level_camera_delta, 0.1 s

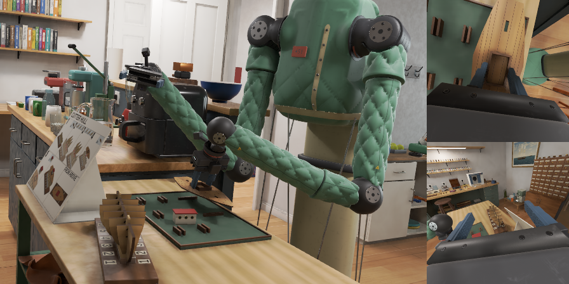R -231 71 1613, -2 7 -100, -99 -15 1, 110. L -5 381 1558, -22 89 40, 87 0 49, 44. Base. Camera 466, 1 15 99, 100 -9 0

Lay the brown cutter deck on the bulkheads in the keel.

R500500500500500500500 L499497497500500500490
